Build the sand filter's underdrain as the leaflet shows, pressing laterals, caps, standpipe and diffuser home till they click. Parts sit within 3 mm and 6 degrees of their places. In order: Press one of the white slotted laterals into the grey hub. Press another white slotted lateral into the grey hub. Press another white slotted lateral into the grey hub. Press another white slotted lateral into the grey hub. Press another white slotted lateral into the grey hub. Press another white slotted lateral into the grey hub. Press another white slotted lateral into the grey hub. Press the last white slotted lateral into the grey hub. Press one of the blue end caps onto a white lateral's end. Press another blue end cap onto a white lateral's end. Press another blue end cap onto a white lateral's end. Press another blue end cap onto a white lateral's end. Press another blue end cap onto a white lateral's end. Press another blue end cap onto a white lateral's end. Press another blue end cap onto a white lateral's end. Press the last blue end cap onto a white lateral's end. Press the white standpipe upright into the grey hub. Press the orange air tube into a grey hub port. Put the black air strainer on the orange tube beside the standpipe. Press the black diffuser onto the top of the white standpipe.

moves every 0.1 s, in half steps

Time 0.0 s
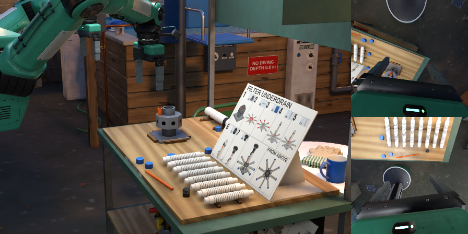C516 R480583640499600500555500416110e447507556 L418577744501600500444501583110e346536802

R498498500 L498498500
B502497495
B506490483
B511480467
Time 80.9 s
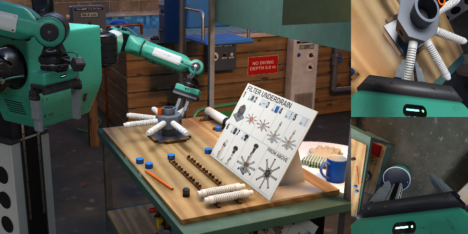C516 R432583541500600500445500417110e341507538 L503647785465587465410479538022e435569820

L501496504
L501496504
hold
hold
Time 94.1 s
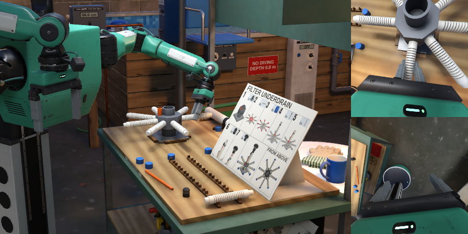C516 R431583541500600501445500417110e341508538 L518647769465587466463521591023e454570818

L472504486
L474504485
L485500490
L495496497
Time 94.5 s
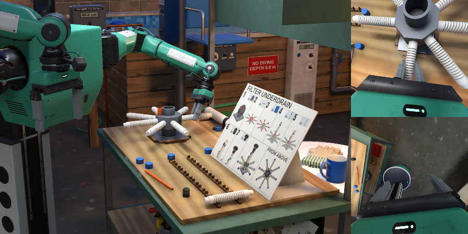C516 R432583541499600500445500417110e340508538 L518647769465587466463521591023e453570818

L502496500e514510496
L504496499e514510496
L504496499e508498499
Le508496499
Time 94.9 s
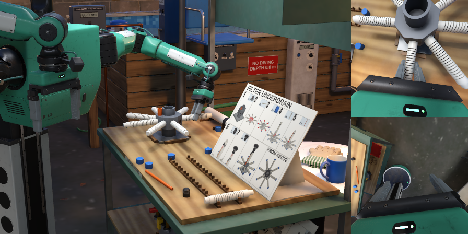C516 R431583541500600501445500417110e341507538 L518647769465587466463521591022e454570818

hold
hold
L498496498
L494496497498500502515
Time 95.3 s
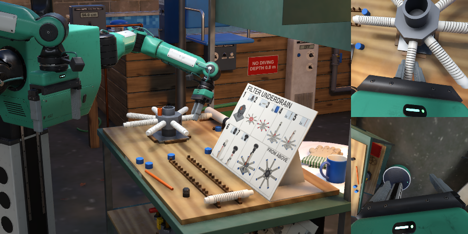C516 R431583541500600501445500417110e341508538 L518647769465587466463521591022e454570818

hold
L495498497
L496498499
L498496500
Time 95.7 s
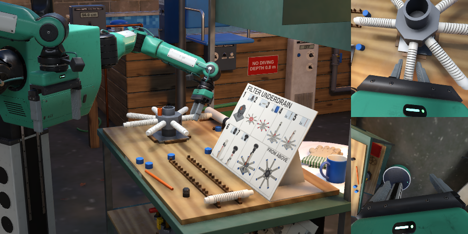C516 R431583541500600501445500417110e341508538 L517647768464586465463521591037e454570818

L503488504
L507478507
L513464508502496498500
L518452502504492497500
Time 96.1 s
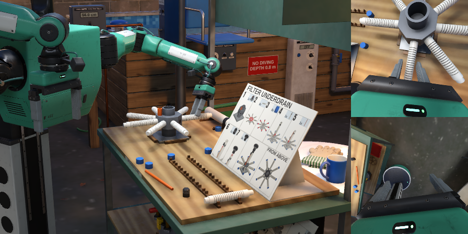C516 R431583541500600501445500417110e341508538 L520641770465587465461521590037e454570818

L519454475506482497500e500502500
L519462445508470497500e502506500
L523462416511458494500e514506496
L524460396515448494500
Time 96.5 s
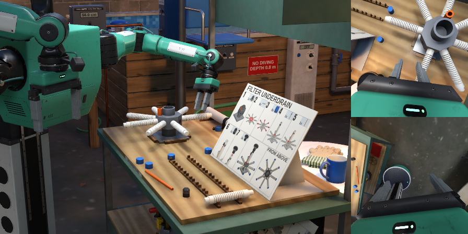C516 R431583541500600501445500417110e341508538 L524634759474590464444517581037e455570818

L524462380516442496500
L521468374514436498500
L517476371514434500500
L513484371512434502500
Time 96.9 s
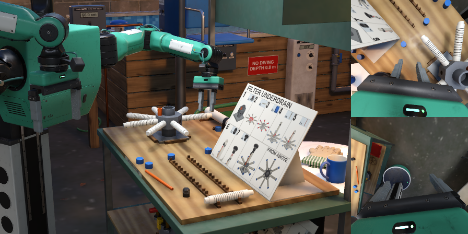C516 R431583541500600501445500417110e341507538 L529627729493594468411509545037e466568814

L506490368509434505500
L502496368507434505500
L500502369505432505500
L500506369503432506500
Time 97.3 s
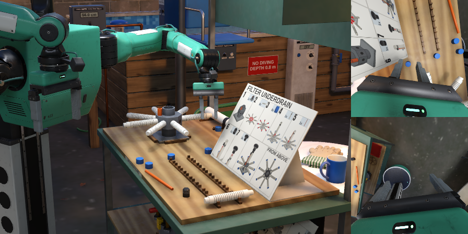C516 R431583541500600501445500417110e341507538 L530626704503596471400504503037e488567803

Re500500500 L498506369503434506500e618496405
L496508369503434506500
L499508371501434506500
L499510371499432504500
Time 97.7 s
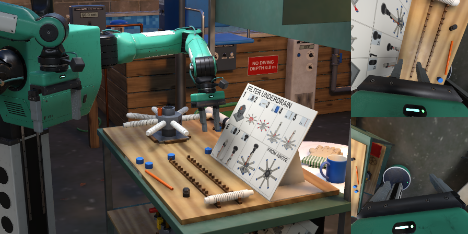C516 R431583541500600501445500417110e341507538 L530629672511597477413499450037e513566780

L501514371496430503500
L501518371494430499500e573504351
L505524374493428495500
L507528376495426491500
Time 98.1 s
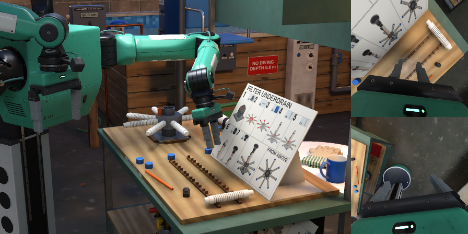C516 R431583541500600501445500417110e341508538 L531634644523596483450496413037e529567749

L510536380496424488500
L512540383498424484500
L513542389500426482500e499534327
L512542397503430479500e483532331
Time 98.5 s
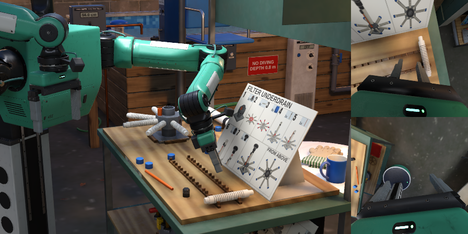C516 R431583541500600501445500417110e340508538 L534643618538592500503498400037e532574713

L511536416504440481500e472532352
L507530436504450487500e468530383
L507518461503466492500e475516423
L503512479501480494500e484510456
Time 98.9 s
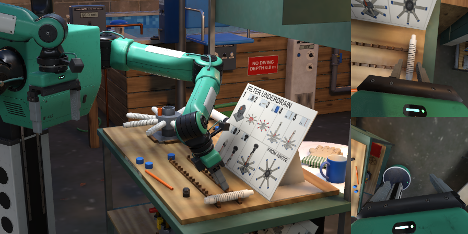C516 R431583540500600501445500417110e340507538 L535649605543589516535500406037e527579687

Le491510481
L502500502500498500500
hold
hold
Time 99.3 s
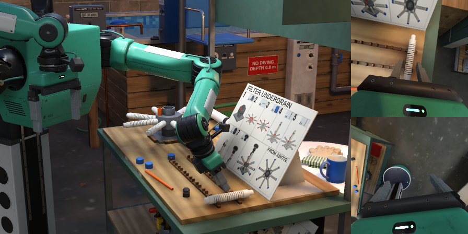C516 R431583541500600501445500417110e340507538 L535649604543588517537500407037e526580685

hold
hold
hold
L501498506
hold
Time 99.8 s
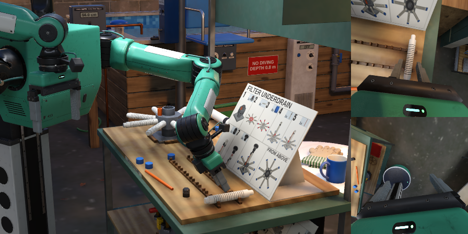C516 R431583541500600501445500417110e340507538 L535649605544588517537500407037e526580685

hold
hold
L501504504
L505512505500498500500
L511524509
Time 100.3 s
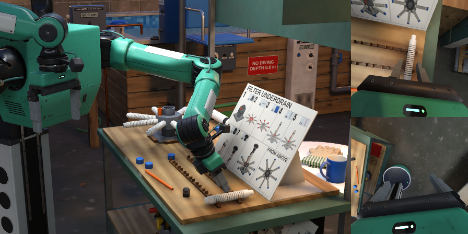C516 R431583540500600501445500417110e340507538 L536650605543588517537500407037e526581685

L515532508
L517536510
L517534508
L513526508
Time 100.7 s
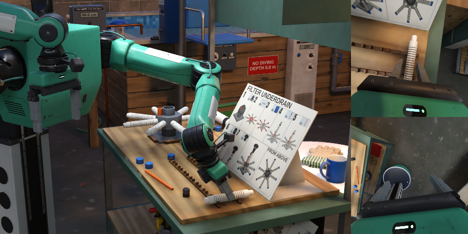C516 R431583541500600501445500417110e340507538 L540658606543588518538500407037e525585686

L507516507
L503506506
hold
hold
